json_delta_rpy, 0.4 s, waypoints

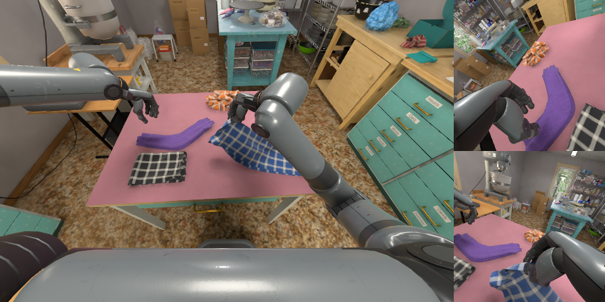R 508 -21 339, 2 40 -92, 99 10 6, 0, tips 17 45 120, 25 59 124, 6 59 124, -13 54 121. L 580 306 289, -14 6 -99, -92 36 15, 29, tips 17 -24 123, 26 -70 125, 6 -70 125, -15 -70 121. Base. Head 0 54. Camera 123 0 695, 58 0 -81, 0 -100 0

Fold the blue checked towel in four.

{"right": {"position": {"x": 0.2, "y": -0.7, "z": 6.0}, "rotation": {"roll": 1.0, "pitch": 0.0, "yaw": 0.0}, "thumb": {"thumb_x": 4.0, "thumb_y": 22.7, "thumb_z": -12.0}, "index": {"index_x": -1.0, "index_y": -17.5, "index_z": -7.3}, "middle": {"middle_x": 0.0, "middle_y": -8.6, "middle_z": -3.9}, "ring": {"ring_x": -0.1, "ring_y": -0.1, "ring_z": 0.0}}, "left": {"position": {"x": 0.1, "y": 0.1, "z": -0.2}, "grip": 0.31, "thumb": {"thumb_x": 0.1, "thumb_y": 0.1, "thumb_z": 0.0}, "index": {"index_x": -0.1, "index_y": 0.4, "index_z": 0.0}, "middle": {"middle_x": 0.0, "middle_y": 0.5, "middle_z": -0.1}, "ring": {"ring_x": 0.1, "ring_y": -0.1, "ring_z": 0.0}}, "base": {"forward": -0.1, "left": 0.0, "turn_left": 0.0}, "head": {"pan": 0.0, "tilt": -0.1}}
